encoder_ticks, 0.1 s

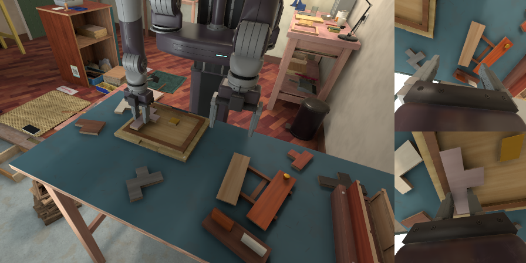R joints -3 32 47 99 2 2 7, 354 -177 867, 0 0 -100, 11 99 0, 34. L joints -2 32 17 94 0 37 2, 479 171 1023, 0 0 -100, 0 100 0, 94. Torso joints 808. Base. Camera 941 182 1372, -75 -17 -64, -28 96 8
2019,2415,2583,3173,2067,2069,2131,34,2024,2408,2245,3121,2048,2465,2072,94,808,0,0,2048

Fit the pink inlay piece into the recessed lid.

2020,2403,2611,3156,2102,2065,2101,27,2024,2408,2245,3121,2048,2465,2072,94,808,0,0,2048
